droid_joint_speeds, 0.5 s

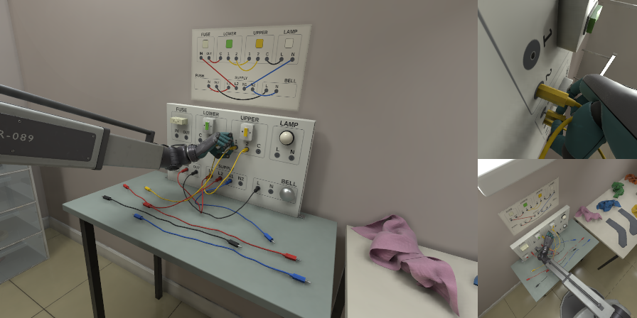R joints -22 70 184 -117 -77 121, 795 93 992, 70 -65 -29, 16 -25 95, 0, tips 16 37 104, 20 58 103, 7 33 76, -8 29 68, -17 30 60. Torso joints 667. Base. Camera 239 -446 1191, 70 65 -29, 70 -71 8

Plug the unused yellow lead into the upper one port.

[0.01, -0.02, -0.024, -0.01, 0.00, 0.02, 0.98, 0.000, -0.012, 0.003, -0.002, 0.006, 0.004, -0.001, 0.006, 0.013, 0.000, 0.002, 0.007, -0.001, 0.003, 0.009, 0.000, 0.000, 0.000, 0.000]
